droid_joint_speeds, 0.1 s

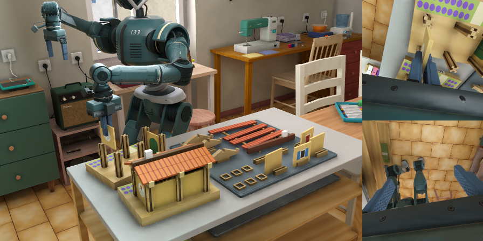R joints 129 57 -103 120 -62 97 -118, 350 -225 355, 0 0 -100, 0 -100 0, 110. L joints 76 48 -68 75 -102 99 -73, 545 345 192, 0 1 -100, -99 12 0, 5. Torso joints 408. Base. Camera 1275 1344 718, -69 -62 -38, -65 76 -4

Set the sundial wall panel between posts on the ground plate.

[0.00, 0.00, 0.00, 0.00, 0.00, 0.00, 0.00, 0.00, -0.06, 0.01, -0.02, 0.00, -0.02, -0.08, 0.00, 1.00, 0.000, 0.000, 0.000, 0.00]
